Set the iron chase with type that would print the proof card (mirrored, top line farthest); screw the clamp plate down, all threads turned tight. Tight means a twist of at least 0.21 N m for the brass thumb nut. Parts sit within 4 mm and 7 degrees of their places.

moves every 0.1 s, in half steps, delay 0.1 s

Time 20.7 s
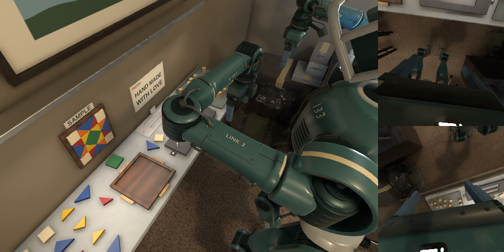C547 R597622455500600499441499419110e668592456 L540637396501600500560500580110e493586337

hold
L492500487500496500500
L478500468500488500500
L461500443500478500500
L445500423500470500500
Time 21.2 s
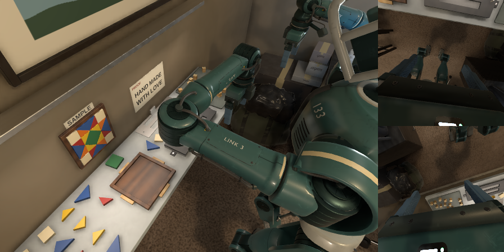C547 R597622455500600499441499419110e668592456 L537637392501600500555500584110e492586334

L435500406500466500500
L427500396500462500500
L424500390498460499500
L424500390498458499500
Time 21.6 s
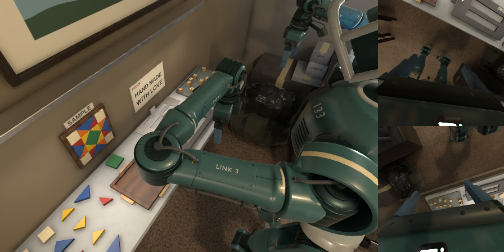C547 R597622455500600499441499419110e668592456 L522637372500600501531499595110e483588311

L424500390498458499500e505506355
L423500389499458502500e521504353
L423500389499458502500
L421500390498460499500
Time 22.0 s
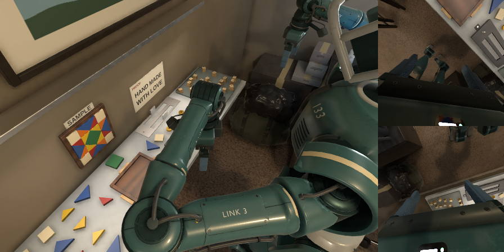C547 R597622455500600499441499419110e668592456 L504637345500600501496499600110e486591272

L421500390498460499500
L421500390499458502500
L423500389499458502500
L421502390500458500500
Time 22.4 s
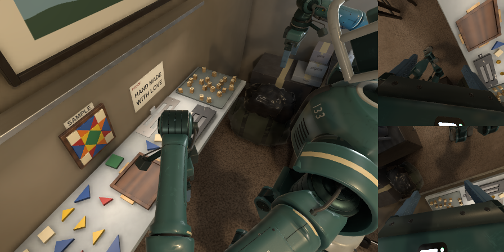C547 R597622455500600499441499419110e668592456 L488637322500600501466500594110e499595248

L421502390500460500500
L421500390497460501500
L429500398497462501500
L439500414499468502500
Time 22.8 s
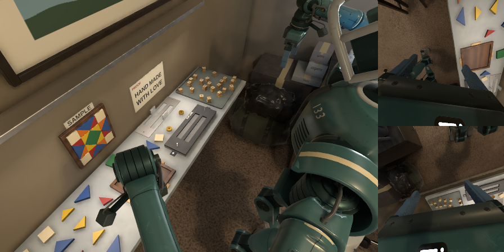C547 R597622455500600499441499419110e668592456 L473637301501600500443500582110e509596238

L454500436499476502500
L470500458499484502500
L483500479499492502500
L493500493
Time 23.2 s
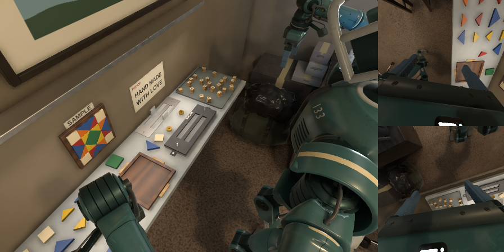C547 R597622455500600499441499419110e668592456 L465637289500600500430500572110e514597234

hold
L500500500
hold
B504499501
B513496504
B526492508
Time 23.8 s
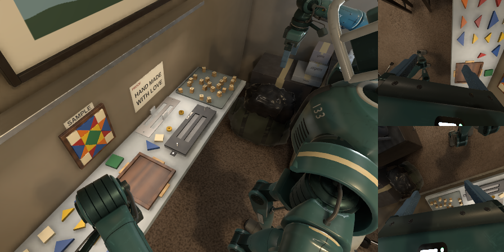C547 R597622456500600499441499419110e666592458 L464637289499600500430499571110e513597236

B539488512
B550485516
B557484518
B560483519
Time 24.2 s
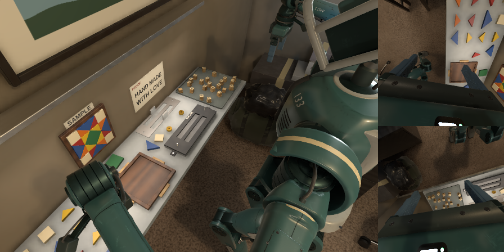C547 R581622470500600499444499417110e648592477 L455637299499600500427500569110e505597248

B559483519
B556483518
B550485516
B541488513
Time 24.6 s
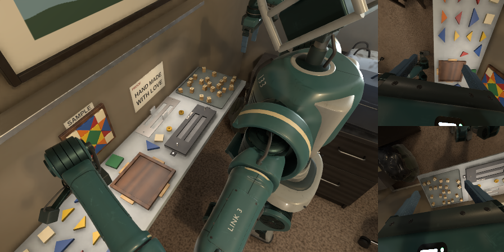C547 R560622487500600499448499414110e630592494 L442637310500600500424500565110e497597260

B529492509
B516495505
hold
hold
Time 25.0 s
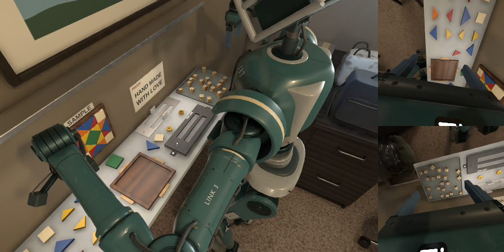C547 R546622498501600499451499413110e617592506 L434637317500600500422500563110e491597268

hold
hold
hold
hold
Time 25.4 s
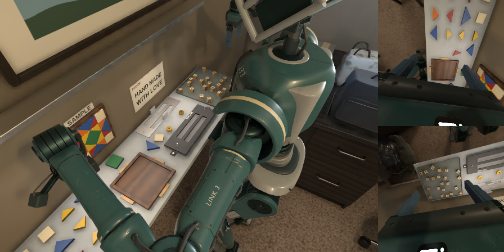C547 R547622497500600499451499413110e617592506 L435637316500600500422500563110e491597268

hold
R500504500 L500504500
R500514500e500514500 L500514500e500514500
R500528500e500530500 L500528500e500530500
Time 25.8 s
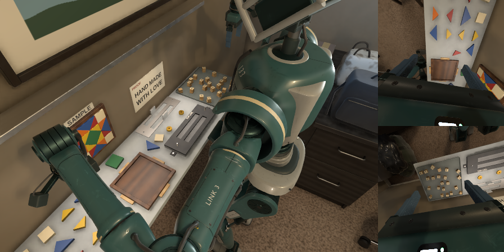C547 R547624497500600499451499413110e617593506 L435639316500600500422500563110e491598268

R500542500e500542500 L500542500e500542500
R500552500e501546498 L500554500e501544498
R500552500e503546500 L500552500e501544498
R500544500e500544500 L500544500e500542500
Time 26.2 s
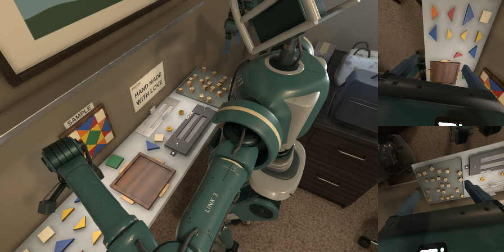C547 R547634497500600499451499413110e617603506 L435649316500600500422500563110e491607268

R500544500e500544500 L500542500e500542500
R500542500e500542500 L500542500e500542500
R500540500e500540500 L500540500e500542500
R500538500e500540500 L500538500e500540500
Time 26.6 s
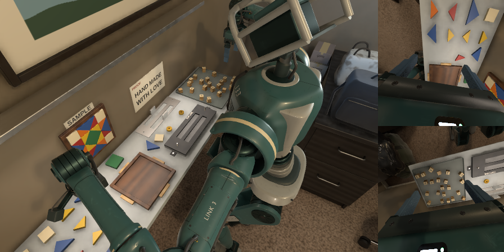C547 R547642497500600499451499413110e617610506 L435657316500600500422500563110e491614268

R500532500e497538500 L500532500e499542502
R500518500e497524500 L500518500e497530500
R500504500
hold
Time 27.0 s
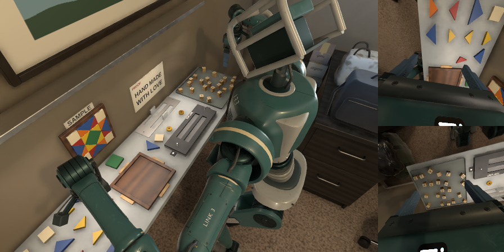C547 R547647497500600499451499413110e617617506 L435662316499600500422500563110e491622268

L500500500
hold
R500502500500500500460
R496510505500512500460
R490522512500526500460
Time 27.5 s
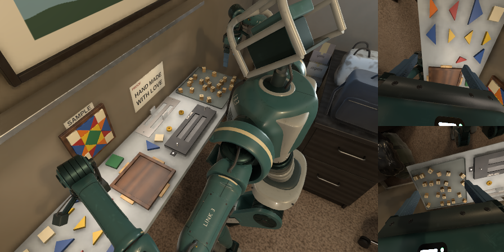C547 R547647497500600499451499413109e617617506 L435662316500600500422500563110e491622268

R479538522500546500460
R473552529500566500460
R465566538500586500460
R460576544502600501460
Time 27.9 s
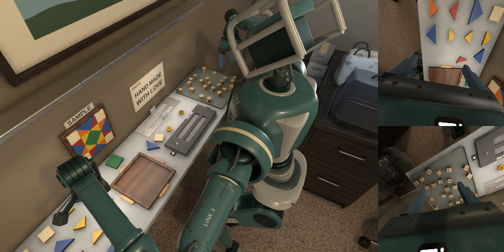C547 R543655501501600499425500433073e615617507 L435662316500600500422500563110e491622268

R457584550502606501462
R456584549502608501500e461498514
R453582552502608501500e453498515
R450578555500608503500e445502516
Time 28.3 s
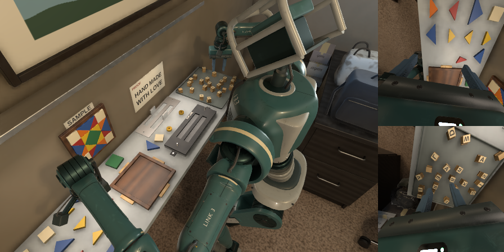C547 R534672511501600499400501504037e609615509 L435662316499600500422500563110e491622268

R453564552500598503500e444498513
R458548543502580501500
R467528532502556501500
R479514522502532501500
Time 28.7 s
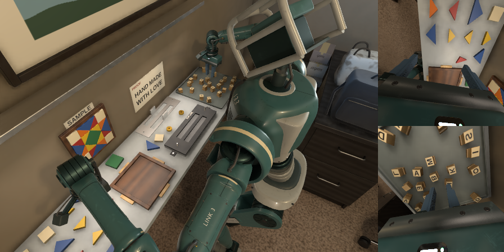C547 R525686522501600499427501568026e597614512 L435662316500600500422500563110e491622268

R490504512502516501500
hold
R497500500
hold
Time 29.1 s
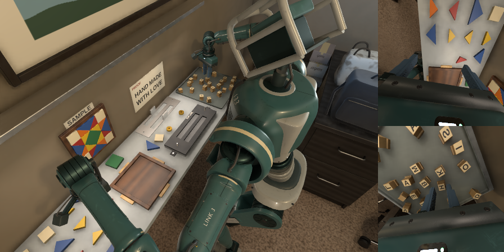C547 R522688525500600500439500579026e593614512 L435662316500600500422500563110e491622268

hold
R503518503499502502500
R505536504
R505540504500502500500
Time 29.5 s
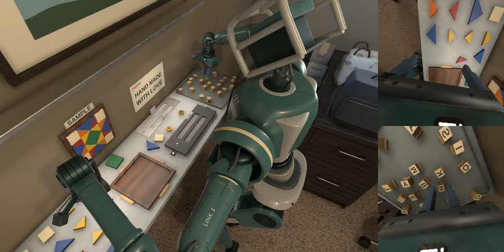C547 R522690526500600500440500580026e593615513 L435662316500600500422500563110e491622268

R502532501
R500520500
R500512500500500500483
hold
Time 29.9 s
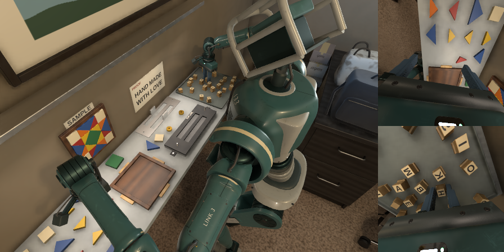C547 R523697526500600500440500580022e592617513 L435662316500600500422500563110e491622268

hold
hold
hold
R500490500
R500478500
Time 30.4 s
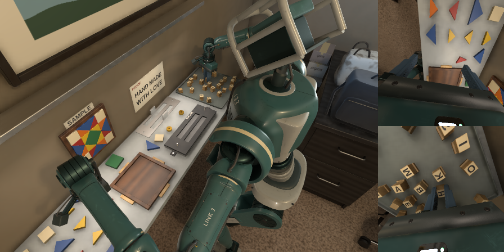C547 R523697526500600500440500580017e592617513 L435662316500600500422500563110e491622268

R500464500
R500454494
R495452475498494499500
R490458447500490497500
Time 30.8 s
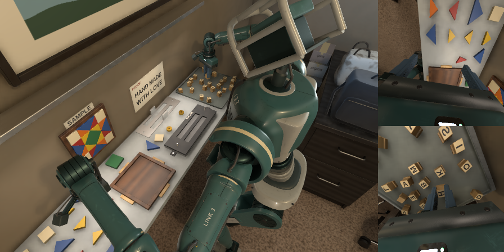C547 R522688525500600500440500580017e594615513 L435662316500600500422500563110e491622268

R481474411498486496500e482482500
R475492384497482495500e463478500
R474502367495480493500
R472506360494480495500
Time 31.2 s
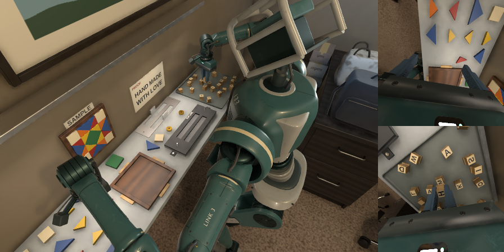C547 R518684505503600499431503572017e590612512 L435662316500600500422500563110e491622268

R470506359495478496500
R472508358495478496500e405482488
R470506359494480495500e396480480
R468506362493480496500e393484472
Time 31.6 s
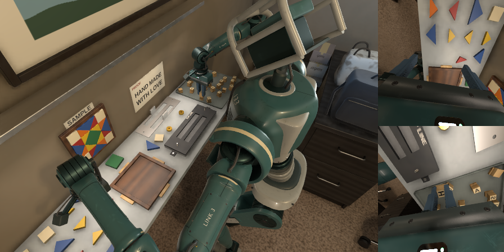C547 R511685471508600497420509559017e568607510 L435662316500600500422500563110e491622268

R469506382494482498500
R473504406494486498500
R478502439496492499500
R486500467497496500500
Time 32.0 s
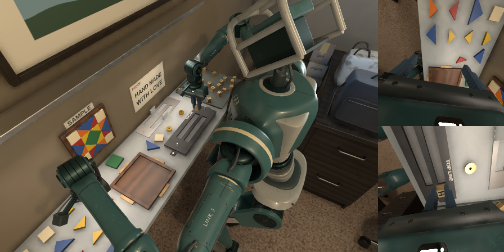C547 R506686452510599495414512550017e553606505 L435662316500600500422500563110e491622268

R493500486
R497500495
hold
hold
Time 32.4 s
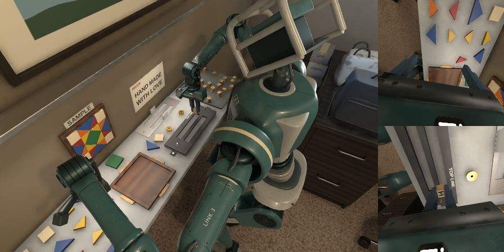C547 R505686449510599494414512549017e549607503 L435662316500600500422500563110e491622268

hold
R500496506
R503496508
R502510507
R500526503501500498500
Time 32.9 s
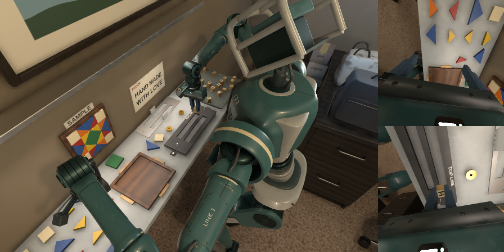C547 R505686450510599494414512549017e549607503 L435662316500600500422500563110e491622268

R500530500
R500526500
R502518501
R500512500
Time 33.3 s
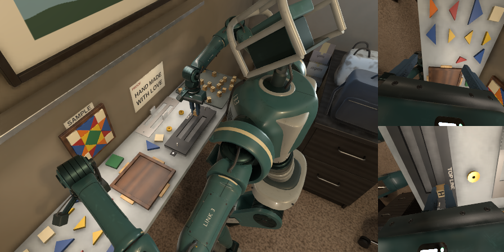C547 R505692450511599494414512549017e548610503 L435662316500600500422500563110e491622268

R496506502
R495504503
R499504504503500505500
R500508506507500514500
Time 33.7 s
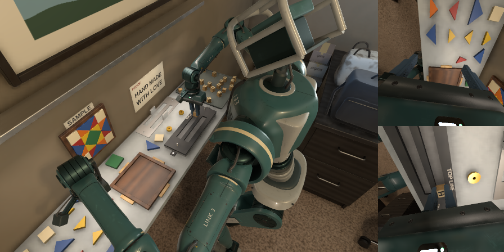C547 R505693450511599494414512549017e547610503 L435662316500600500422500563110e491622268

R503508505508500515500
R502508504508500515500e507492504
R500506503505500510500e503492500
hold
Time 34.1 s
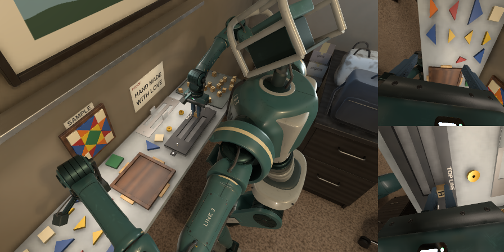C547 R506694451501600500413501550017e549610504 L435662316500600500422500563110e491622268

hold
hold
R499500502500500500510
R499500502500500500509
R500500500
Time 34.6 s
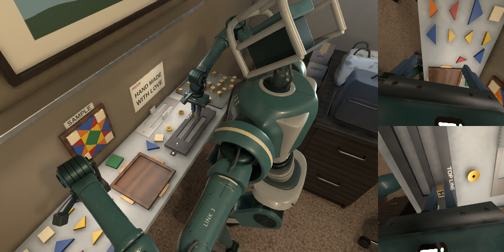C547 R505694451500600500413500550020e549609504 L435662316500600500422500563110e491622268

hold
R501496498
R500480500
R502462504500496500500
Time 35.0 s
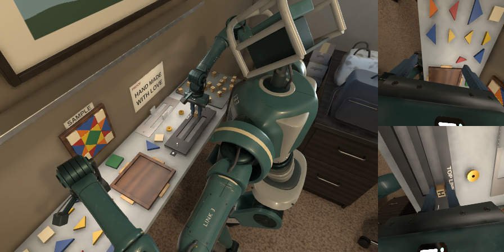C547 R506694451501600500413501550026e549609504 L435662316500600500422500563110e491622268

R514460527500480500500
R527468555500462500500
R539482583500446500500
R546494600501438498500e609508532
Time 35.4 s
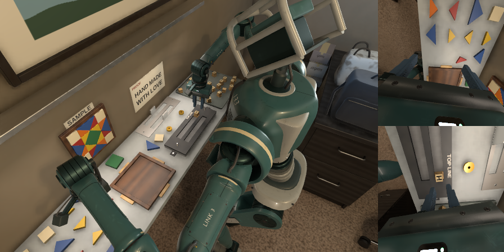C547 R509686459500600500405500532026e558606507 L435662316500600500422500563110e491622268

R548502607501434498500e613514525
R550504608501432498500e612520517
R551506609501432498500e608528508
R548508607501434498500e597528501
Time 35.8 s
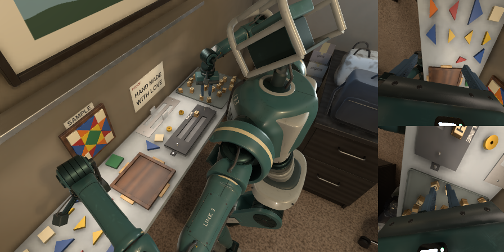C547 R520686482500600499401500484026e582609512 L435662316500600500422500563110e491622268

R543512594501440498500
R536514578501448498500
R526512553501464498500
R514508530500480500500
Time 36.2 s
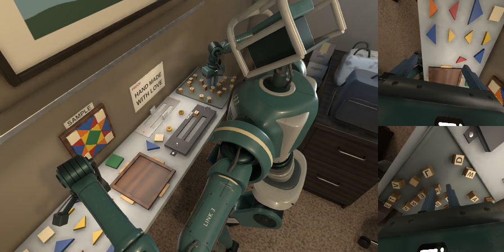C547 R529689501500600499417500444026e601616511 L435662316500600500422500563110e491622268

R505504512502492501500
R502502504503496500500
hold
hold
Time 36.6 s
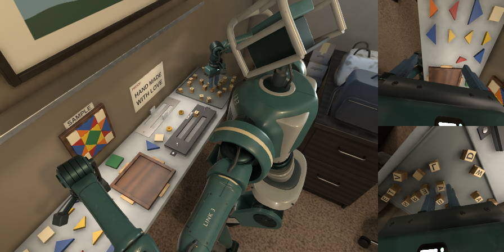C547 R530690503500600500420500440026e602617511 L435662316500600500422500563110e491622268

hold
R500510503
R502520504
R502528504
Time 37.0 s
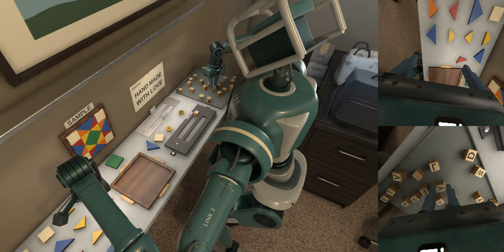C547 R530691503500600500420500440026e602617511 L435662316500600500422500563110e491622268

R502528501
R500522500
R500512500499500502483
hold
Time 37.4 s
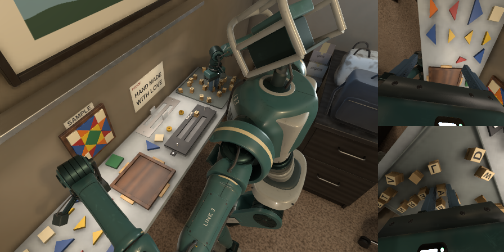C547 R530696503500600500420500440026e601618512 L435662316500600500422500563110e491622268

R500502500
hold
R500498500
R500490500
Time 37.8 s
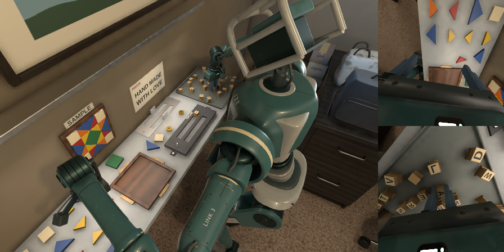C547 R530697503500600500420500440017e601618511 L435662316500600500422500563110e491622268

R500478500
R500464500
R498454496500502497500
R490452478500516497500
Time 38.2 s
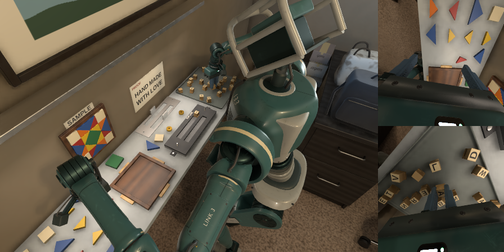C547 R530690503500600500419500441017e602617511 L435662316500600500422500563110e491622268

R481456455498532496500
R467472430498546496500
R457490411498552496500
R454502403497554495500
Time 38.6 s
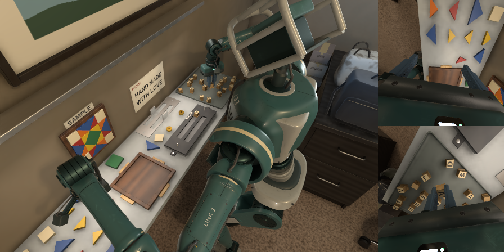C547 R525683492503600499407502463017e596614512 L435662316500600500422500563110e491622268

R454504400497554495500
R455506401500556494500e396478490
R454506403500556494500e396478483
R454504403500556494500e396482474
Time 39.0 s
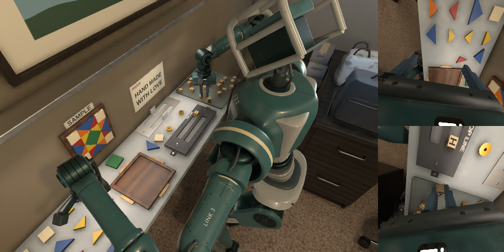C547 R515684471507600497400507503017e575610512 L435662316500600500422500563110e491622268

R454504403500554494500e398490468
R457504411500550494500e408492463
R463502424501544496500
R474500447500530497500
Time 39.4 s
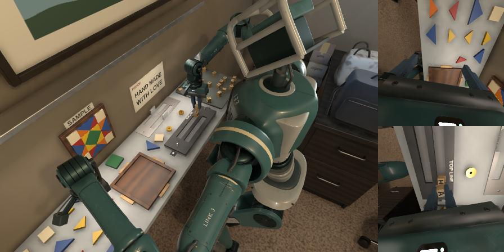C547 R506685452510599494409512540017e553607505 L435662316500600500422500563110e491622268

R483500470500516500500
R492502488500506500500
hold
hold
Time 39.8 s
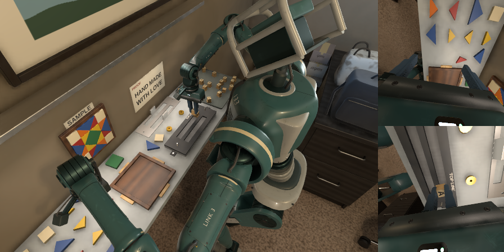C547 R503685446511599494414512549017e545606501 L435662316500600500422500563110e491622268

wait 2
R500514500
R502528501501500498500
R502530501
R502526501
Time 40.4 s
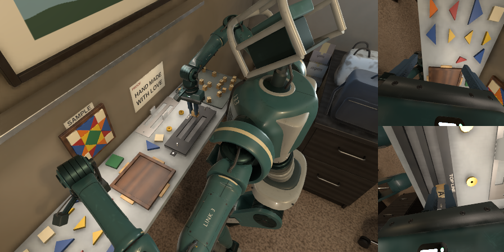C547 R503688446511599494414512549017e544608501 L435662316500600500422500563110e491622268

R502518501
R499512502
R497506503
R497504503502500501500
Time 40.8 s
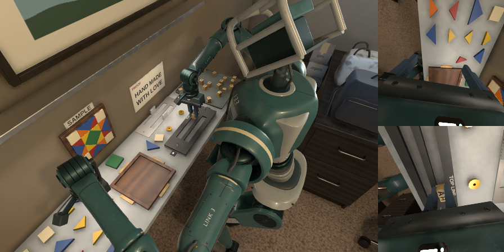C547 R503692446511599494414513549017e544610501 L435662316500600500422500563110e491622268

R497504503503500505500
R500506503507500511500
R502508504508500515500
R502510504508500515500
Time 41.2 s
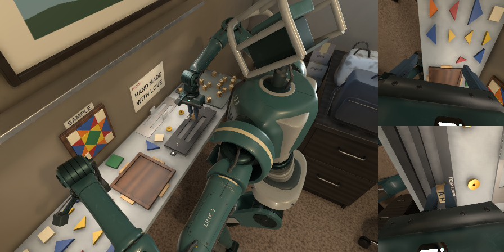C547 R503693447508600497413508549017e544610501 L435662316500600500422500563110e491622268

R500506503505500510500
hold
R500500500
hold
R500500500500500500510
